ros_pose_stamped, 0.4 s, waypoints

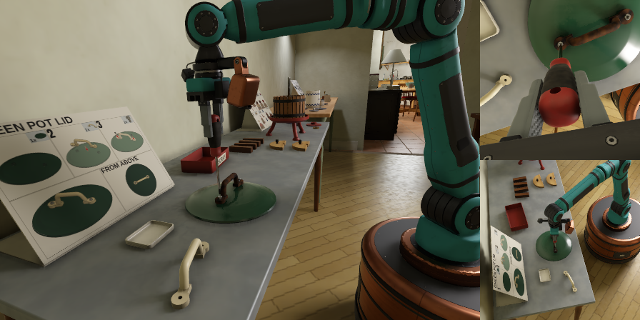R 811 -80 214, 0 0 -100, -74 -67 0, 31. Camera 924 527 319, -27 -92 -28, -96 29 -5
pose: {position: {x: 0.8112, y: -0.0800, z: 0.2136}, orientation: {x: 0.913, y: -0.408, z: -0.001, w: 0.001}}
gripper: {position: 0.0313}

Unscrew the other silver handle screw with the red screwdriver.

pose: {position: {x: 0.8093, y: -0.0808, z: 0.2139}, orientation: {x: 0.631, y: -0.776, z: 0.000, w: -0.002}}
gripper: {position: 0.0216}
